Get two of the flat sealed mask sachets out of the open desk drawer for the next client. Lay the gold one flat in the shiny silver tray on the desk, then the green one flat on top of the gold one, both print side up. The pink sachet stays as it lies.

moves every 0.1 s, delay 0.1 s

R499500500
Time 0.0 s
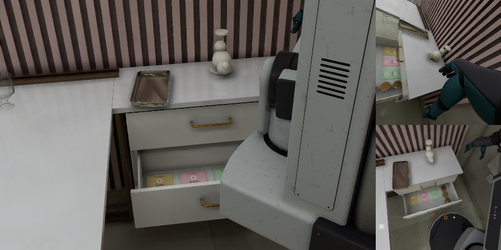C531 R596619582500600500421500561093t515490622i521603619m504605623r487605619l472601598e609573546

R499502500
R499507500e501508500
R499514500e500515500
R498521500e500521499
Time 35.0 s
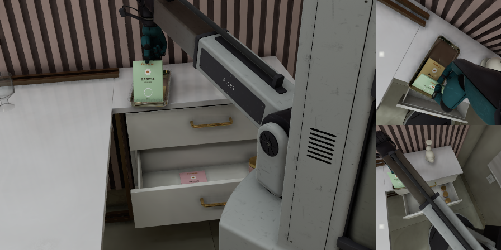C531 R463641575493579439511561578000t518539604i520554603m507533570r492529564l483531556e480590563

hold
hold
R499500501t501505498i501496497r500500499
R499500502t500502499i500499499
R499502504t500499500i500501500r499500500
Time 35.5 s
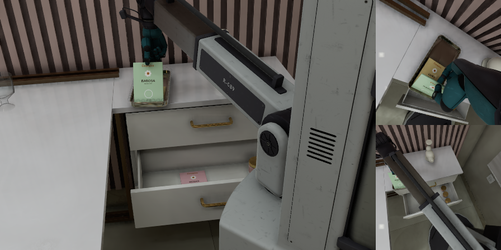C531 R463642575493579439511561578000t518539603i520554603m507533570r492529564l483531556e480590563

R498505508501500500500r499500500
R498512511505500500500t500499500r500500499
R499520513509500499500t500498500i500501500r500500499
R499526513511500499500t500496501i499503500
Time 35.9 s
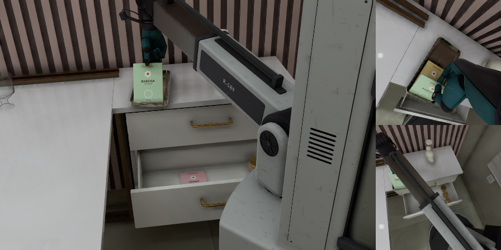C531 R463647580493583445511555582000t517538603i519556603m507533570r492529564l483531556e479594564

R499530513511499499500t500492501i498508502m500500504r500500503l500500502
R500531511509499499500t500490500i498511502m500501506r500501506l500500508
R500530509507500500500t499490500i498511502m500502511l500500510
R500526506t500493500i499508500m500502507l500501510
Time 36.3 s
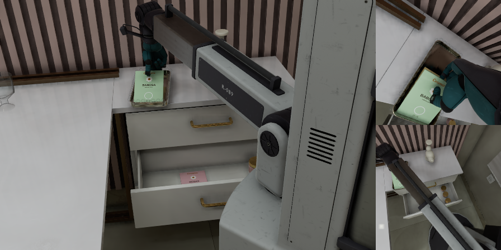C531 R463659585495589455511545589006t517529604i518565605m507533575r492529569l483531561e479606561

R500520505502500500500t500497500m500500508r500500505l500501506
R499512510m499501506r499500505
R499504515l500501502
R500494516r499501503l500501502
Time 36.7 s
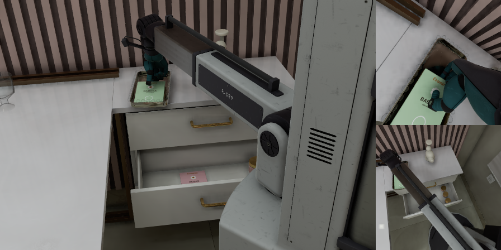C531 R463667589495590458511543590014t517524604i517571605m506535585r492530575l482532568e479611565

R500485514m500501502r500501502l500501502
R500479510
R500478506m500501501
R500486503l501500501
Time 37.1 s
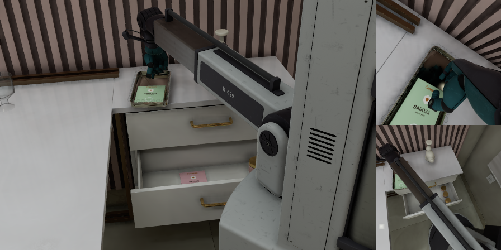C531 R463660594495591458511543590014t517524604i517572605m506536587r491531578l481533570e478604569

R500495501
hold
R499499500
hold
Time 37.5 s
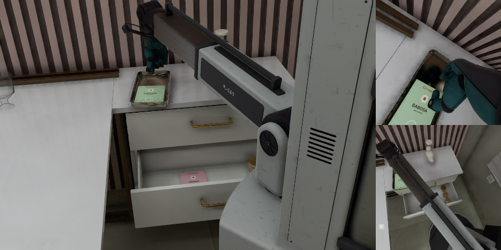C531 R463657595495591458511542590015t517524604i517572605m506536587r491531578l482532570e478603569

R500500500
R500499500t500498500i500502500
R501491498502500500500t499495502i499505500
R502481496503500500500t498492503i498508502
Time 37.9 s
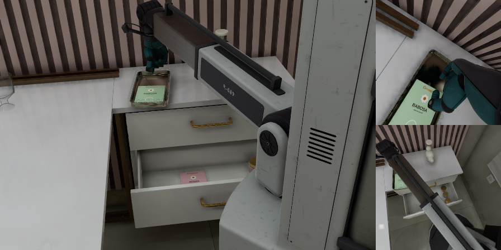C531 R463655594495591459511541590017t517522604i517574605m506536587r491531578l482532570e479601568

R503472495504500499500t498489507i498510507
R504467494506500499500t499488511i499511512
R504466493506500499500t499490513i499510514
R503468494505500499500t499491510i500510509
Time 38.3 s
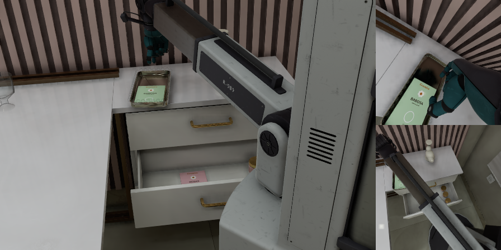C531 R465642592496594466511534593038t515508616i515587618m506536587r491531578l482532570e480590562

R502474495504500500500t500489506i500510503
R502482497503500500500t501488503i501510499
R501491499t501488501i501510498
Rt501491500
